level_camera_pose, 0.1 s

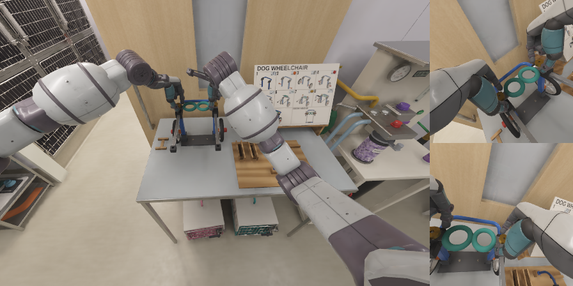R -6 413 639, -17 98 11, 29 -6 96, 20, tips 21 30 153, 22 86 155, 9 54 92. L -165 412 629, 18 98 2, -28 7 -96, 20, tips 21 -30 153, 22 -86 155, 9 -54 93. Head -3 47. Camera 1536, 0 73 68, 100 0 0
R498603410483598511529494596020t500500500i500500500m500500500 L459603407518598502472507404020t500500500i500500500m500500500 E500500

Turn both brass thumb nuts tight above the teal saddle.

R499603410484598511530494595019t501501501 L459603407518598501471507405020i500501501
